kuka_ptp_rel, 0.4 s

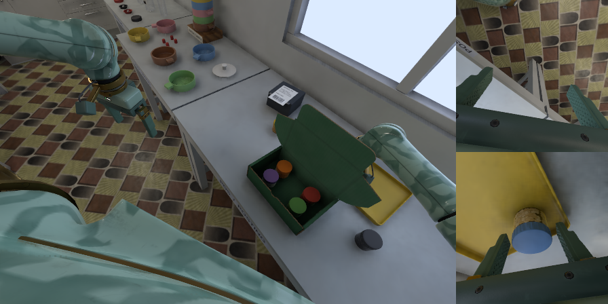R joints 59 20 -63 61 78 -74 14, 604 -137 39, 26 23 -94, -65 76 1, 69. L joints -1 107 -11 125 117 -78 56, 328 419 218, 0 0 -100, 0 100 0, 110. Torso joints 376. Base. Camera 118 32 602, 51 25 -82, 44 -90 0

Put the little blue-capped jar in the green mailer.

R: PTP_REL {A1 0.05, A2 -0.21, A3 0.01, A4 -0.43, A5 0.14, A6 -0.01, A7 -0.26}
R: GRIP(39.6)
L: PTP_REL {A1 -0.12, A2 -0.04, A3 0.12, A4 -0.07, A5 0.02, A6 -0.04, A7 -0.02}
